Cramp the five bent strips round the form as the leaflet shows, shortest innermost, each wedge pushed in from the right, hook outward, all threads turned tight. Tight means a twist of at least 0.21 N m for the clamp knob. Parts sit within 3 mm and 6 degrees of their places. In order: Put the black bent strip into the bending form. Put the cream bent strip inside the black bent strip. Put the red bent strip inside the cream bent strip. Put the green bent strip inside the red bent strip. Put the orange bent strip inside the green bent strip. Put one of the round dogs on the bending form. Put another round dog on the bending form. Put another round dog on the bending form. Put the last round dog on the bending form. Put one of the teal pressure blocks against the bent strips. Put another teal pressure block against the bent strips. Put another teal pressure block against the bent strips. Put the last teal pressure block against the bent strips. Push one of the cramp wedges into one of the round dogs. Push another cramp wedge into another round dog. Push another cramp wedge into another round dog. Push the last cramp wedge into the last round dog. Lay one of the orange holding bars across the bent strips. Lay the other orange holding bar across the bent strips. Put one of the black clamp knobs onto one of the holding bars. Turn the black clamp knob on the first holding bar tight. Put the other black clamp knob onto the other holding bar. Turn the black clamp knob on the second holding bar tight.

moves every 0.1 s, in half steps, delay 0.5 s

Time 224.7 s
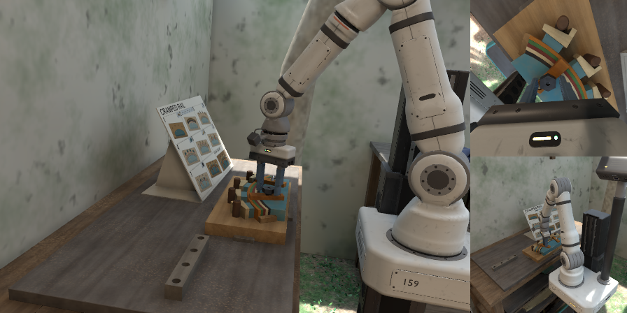C514 R526590505499600500412499548043e581461474

hold
R500500500500500500500
R500500500500500500460
R500500500500500500460
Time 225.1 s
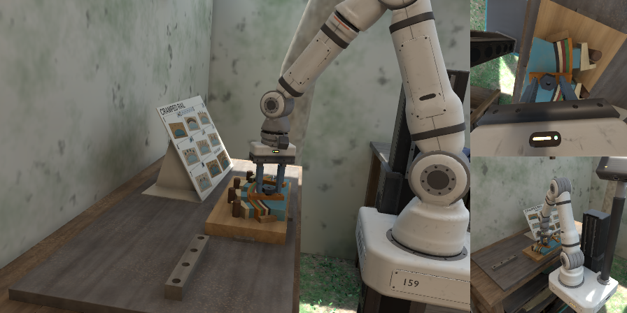C514 R526590505499600500405500470043e581461474

R500500500500500500460
hold
R499500498500508500500
R499500498500546500500
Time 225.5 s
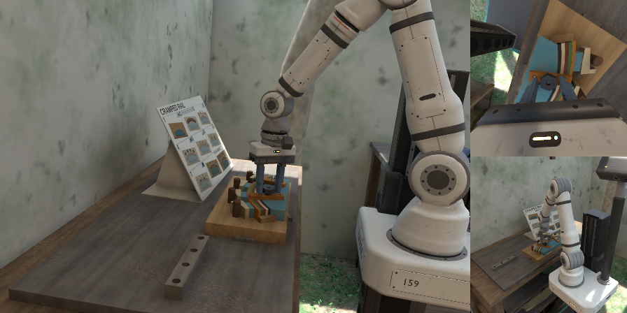C514 R526590505499600500406500465043e581461474

R499500498500586500500
R499500498500608500500
R499500498500612500500
R499500498500612500500
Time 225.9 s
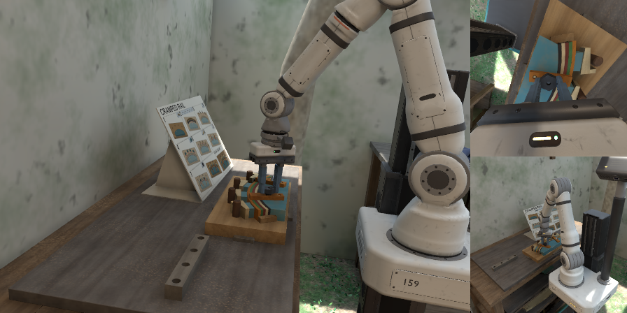C514 R526590505500600500406500465030e581461474

R497500500498614501500
R497500500498614501500
R497500500498614501500
R497500500500612503500
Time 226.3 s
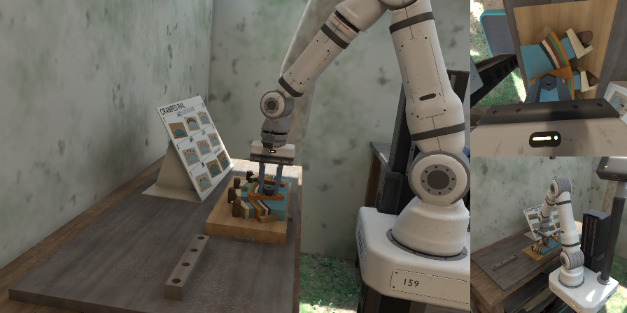C514 R526590505500600501403500526030e581461474

R497500500500612503500
R496500501500614503500
R496500501501614502500
R497500502501612502500
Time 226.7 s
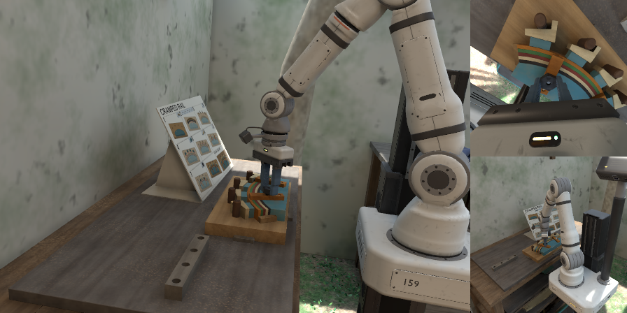C514 R526590505500600500452500588030e581461474

R497500502501612502500
R497500502501612502500
R497500502501614502500
R497500502501614502500
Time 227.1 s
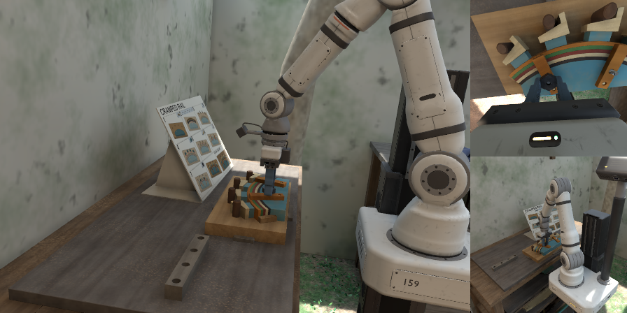C514 R526590504500600500532500595030e581461474

R498500504501612502500
R498500504501612502500
R498500504503608500500
R500500503503586500500
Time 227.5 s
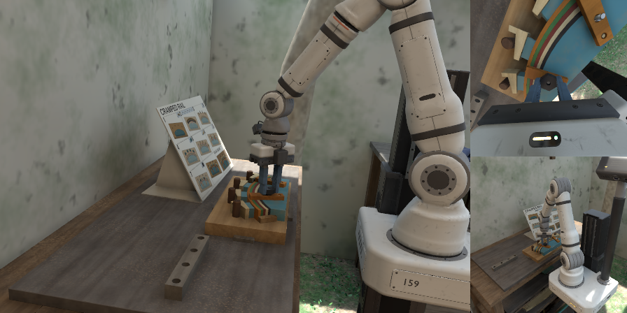C514 R526590504500600500591500542030e581461474

R500500503503560500500
R500500503501548502500
R500500503501544502500
R500500503501534502500
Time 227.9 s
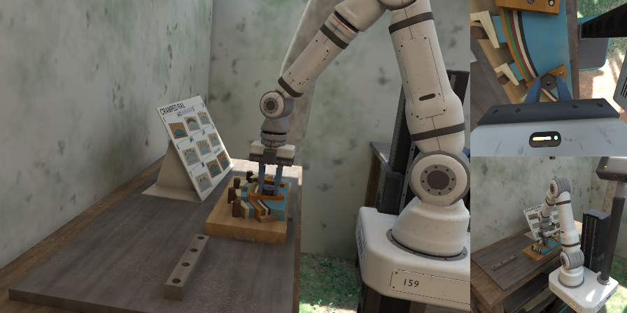C514 R526590504500600499593500463030e581461474

R500500503503524500500
R500500503503520500500
R500500500500494500500
hold
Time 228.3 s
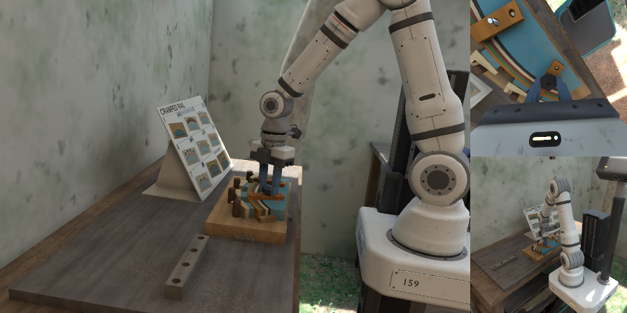C514 R526590504500600500569500428030e581461474

hold
hold
hold
R500500500500498500515
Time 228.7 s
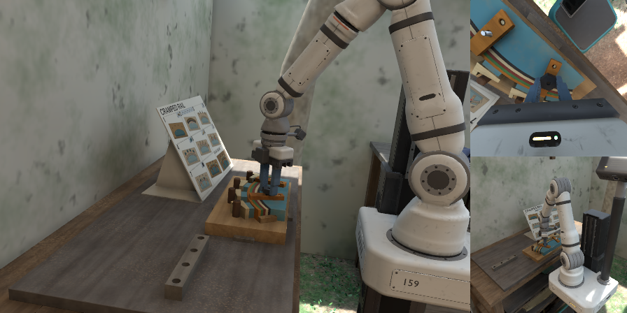C514 R526590504500600500559500419030e581461474

R500498500
R500484500
R500470500500494500500
R500458500500476500500
R500456500500456500500
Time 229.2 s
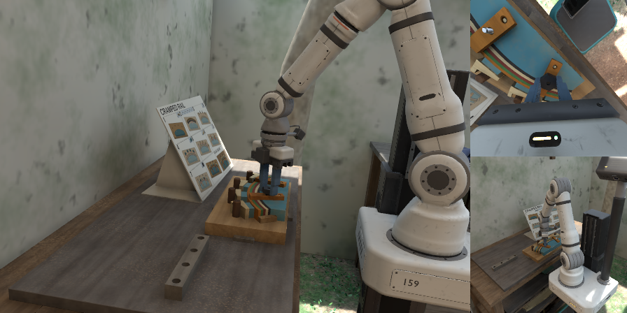C514 R526590504500600500562500422030e581461474

R500460500500436500500
R500468500500422500500
R500472500500416500500
R500472500500416500500
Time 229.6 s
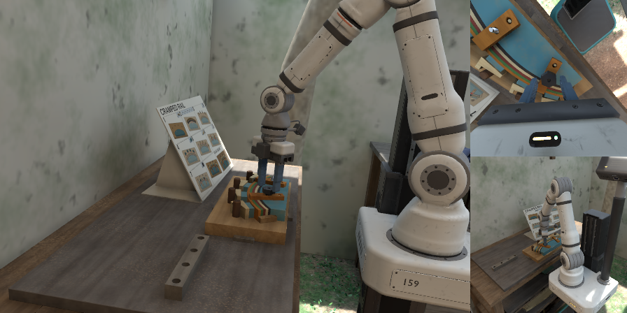C514 R526586504500600500565500424045e583460472

R500472500500418500500
R500472500500418500500
R500472500502416499500
R500472500502416499500
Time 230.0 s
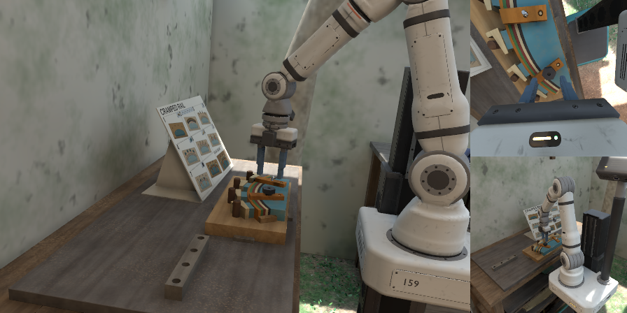C514 R526578504499600500593500464045e588458470

R500472500500416500500
R500472500500416500500
R500472500500416500500
R500472500500420500500
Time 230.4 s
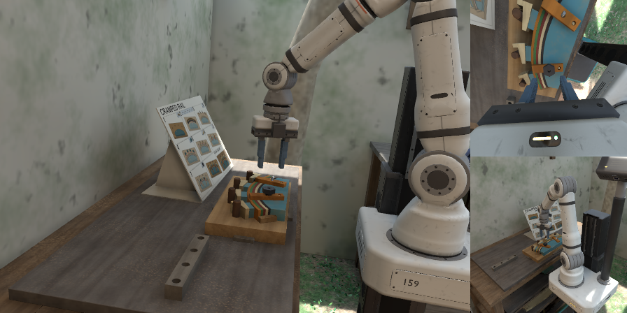C514 R526572504499600500597501523045e592457468

R502480499499440498500
R500492500500462500500
R500498500500482500500
hold
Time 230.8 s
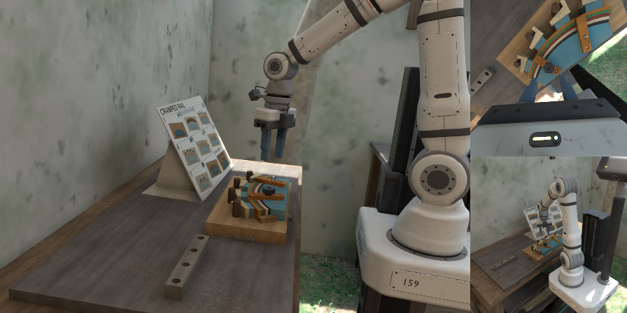C514 R526566504499600500566500575045e595457466

hold
hold
B499500500
B496500500
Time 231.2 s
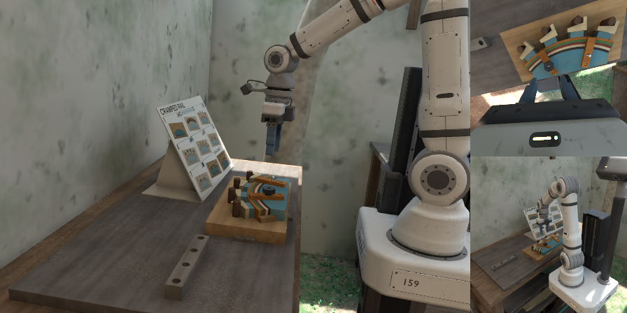C514 R526562504499600500532500595045e597456465

B491500500
B486500501
B481500501
B476500502
B471500502
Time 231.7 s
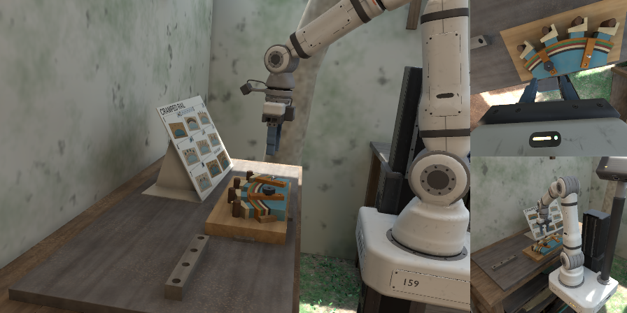C514 R526562505500600500531500595045e597456465

B467500503
B463500504
B459500505
B456499505
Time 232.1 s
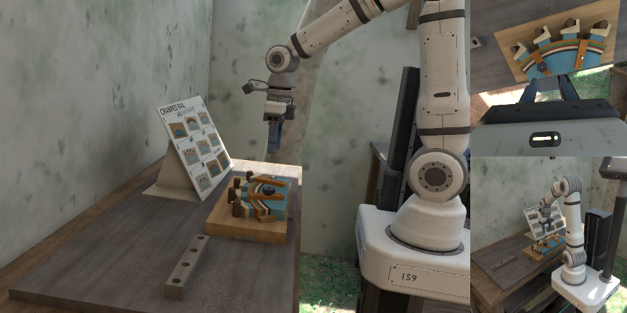C514 R527562511500600500531500595045e598456470

B453499506
B450499505
B448499504
B447499503
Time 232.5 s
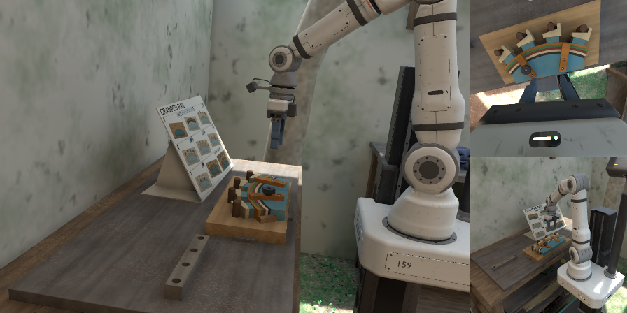C514 R531562525500600500531500595045e601456484

B445499502
B444499502
B444498501
B444498501
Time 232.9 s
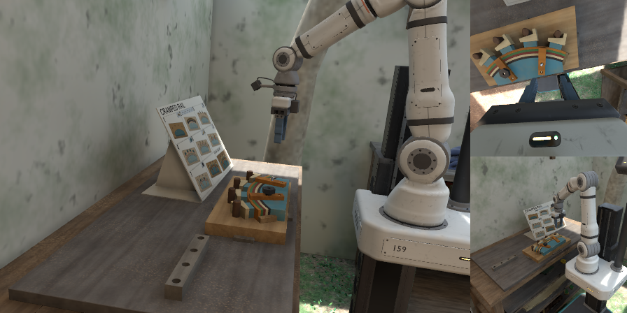C514 R535562544500600500530500595045e606456503

B445498499
B446498498
B447498497
B449498497
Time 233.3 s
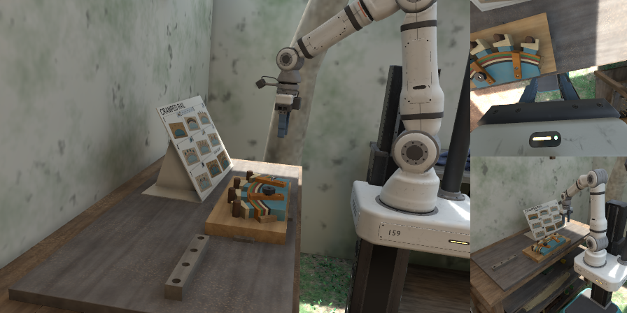C514 R539562566500600500529501596045e611456525

B452498497
B455498496
B457498495
B461498494
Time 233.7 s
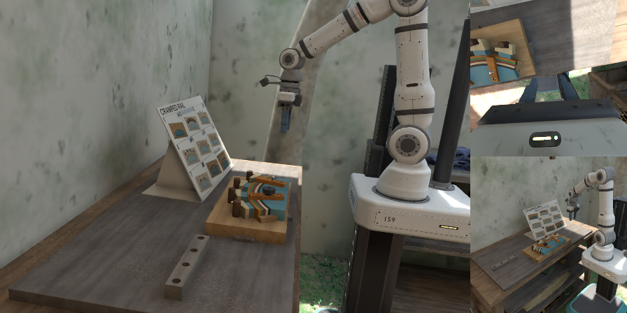C514 R544562588500600500528501596045e616456548

B465498494
B469498493
B473498493
B478498493
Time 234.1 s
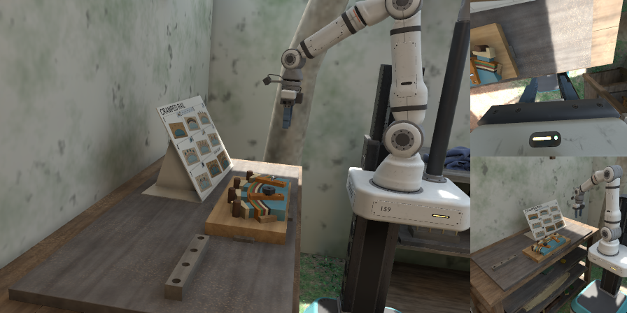C514 R547562607500600500527501596045e620456568

B483498493
B488498493
B493498493
hold
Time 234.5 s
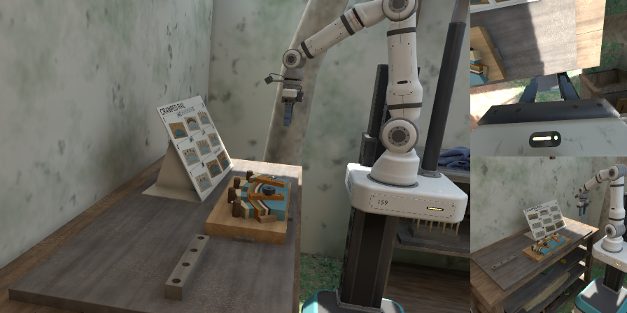C514 R550562620500600500527501596045e622456583

hold
hold
hold
hold
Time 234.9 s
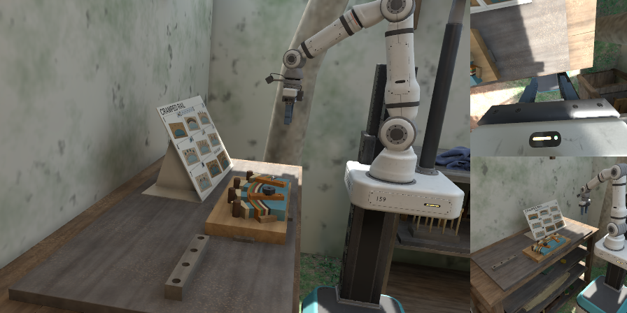C514 R551562627500600500527501596045e624456590

R480500507 B500500500
R459502516500498500500
R429516529500492500500
R409530540500488500500
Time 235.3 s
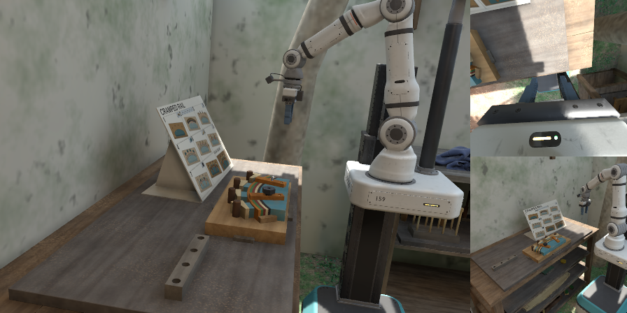C514 R551562627500600500527500596045e624456591

R393544545500484500500
R387550547500480500500
R385552548501478502500
R385552551501478502500
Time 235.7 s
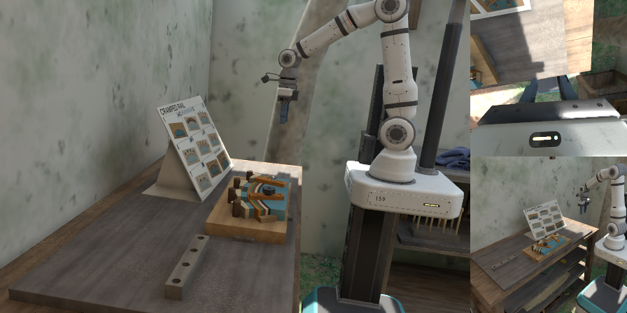C514 R545563630500600500526500597045e620457593

R385552551501478502500
R385552551501476502500
R386550552501476502500
R385548551501478502500
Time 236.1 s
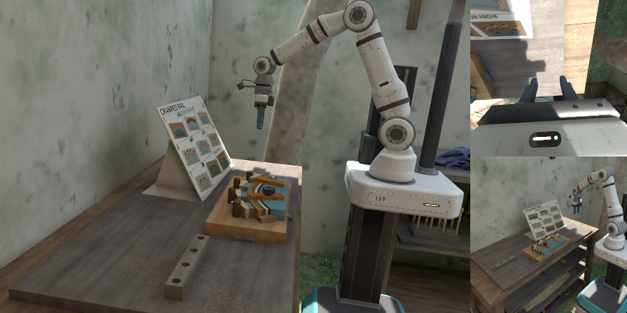C514 R523572639501600499513501599045e599465603

R382546540500478503500
R380542524500480503500
R391536506501486502500
R412532494501490502500
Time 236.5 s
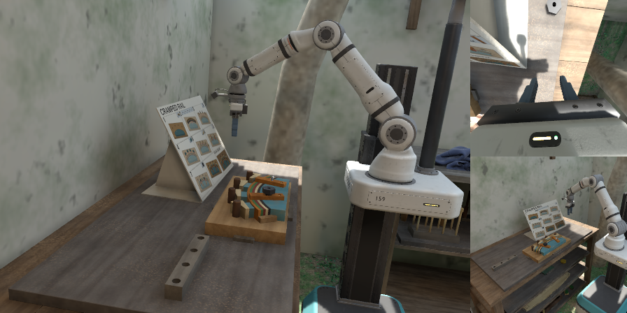C514 R499583649501600500497500600045e577481613

R445530492
R474528495
R492516499
hold
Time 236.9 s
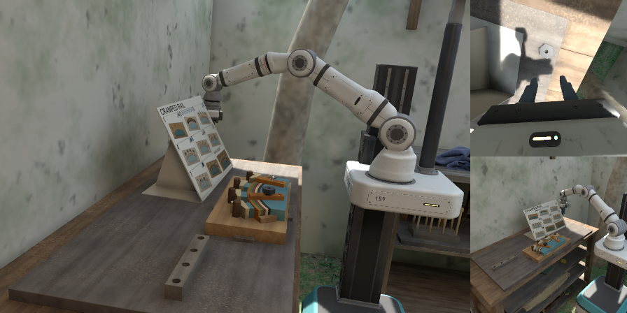C514 R474593656500600499482501598045e559506620

R500500500500500500500
hold
hold
R502512496
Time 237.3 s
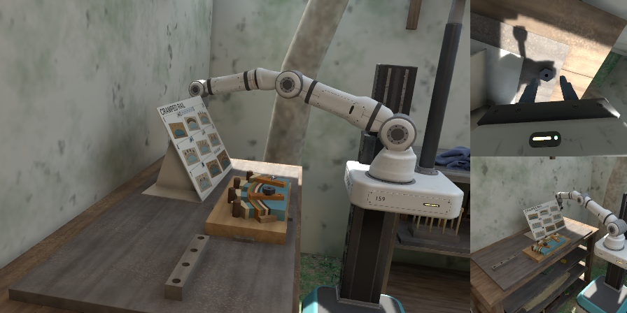C514 R464599655500600500479500598045e550525620

R504526492
R502536493
R500534497
R502528499
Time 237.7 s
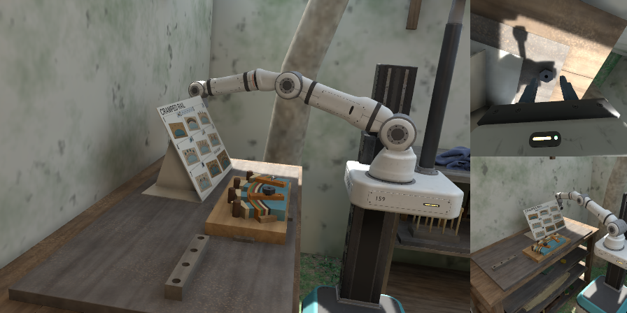C514 R464600655500600500479500598045e550526620

R502520499
R500510500
hold
hold
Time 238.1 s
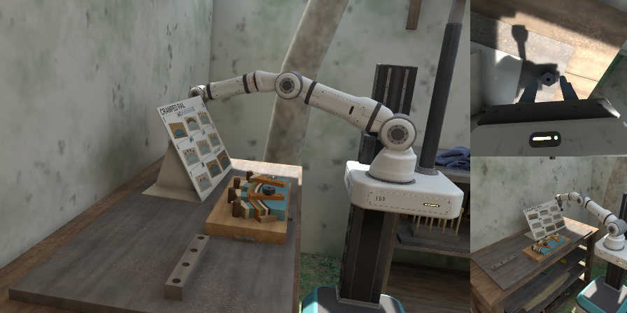C514 R465605654500600500479500598045e550526620

hold
hold
R500500500500500500460
R500500500500500500460
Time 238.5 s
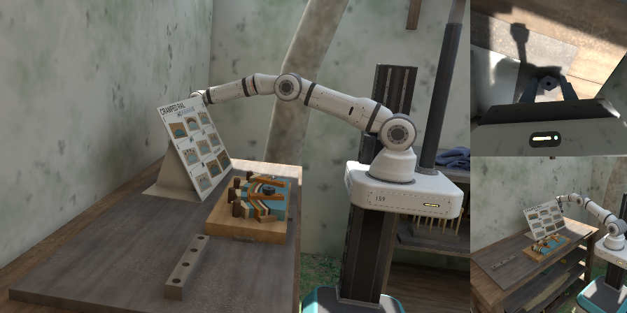C514 R465609654500600500479500598045e549527620

R500500500500500500460
hold
R500498500500500500464
hold
R503496500
R509482508
R518466517
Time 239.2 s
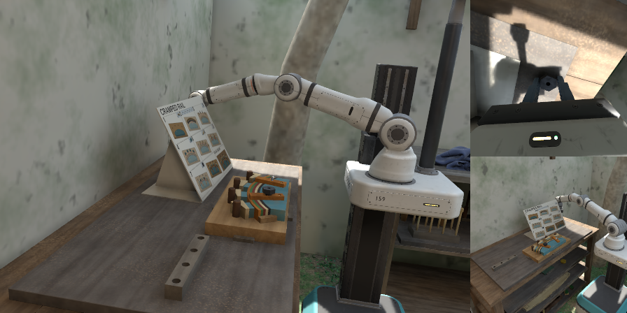C514 R465609654500600500479500598031e549528620

R543454520500496500500
R568450516500490500500
R595448502500472500500
R616450486502452499500
